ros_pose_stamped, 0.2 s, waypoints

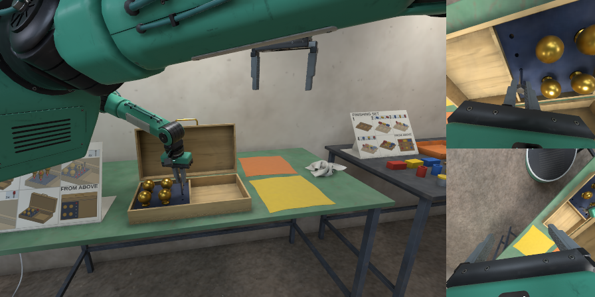R 406 -435 477, 0 0 -100, 0 100 0, 110. L 507 -21 106, 21 6 -98, -27 96 0, 16. Base. Camera -116 -583 494, 82 48 -30, 50 -87 -2
right_pose: {position: {x: 0.4063, y: -0.4348, z: 0.4771}, orientation: {x: 0.000, y: -1.000, z: -0.001, w: 0.001}}
right_gripper: {position: 0.1100}
left_pose: {position: {x: 0.5073, y: -0.0211, z: 0.1057}, orientation: {x: -0.137, y: 0.985, z: 0.016, w: 0.108}}
left_gripper: {position: 0.0156}
base: {forward: 0.0000, left: 0.0000, turn_left: 0.000}

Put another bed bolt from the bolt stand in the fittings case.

right_pose: {position: {x: 0.4063, y: -0.4346, z: 0.4770}, orientation: {x: 0.000, y: -1.000, z: -0.001, w: 0.000}}
left_pose: {position: {x: 0.5086, y: -0.0216, z: 0.1037}, orientation: {x: -0.134, y: 0.985, z: 0.019, w: 0.103}}
left_gripper: {position: 0.0097}
base: {forward: 0.0000, left: 0.0001, turn_left: -0.001}
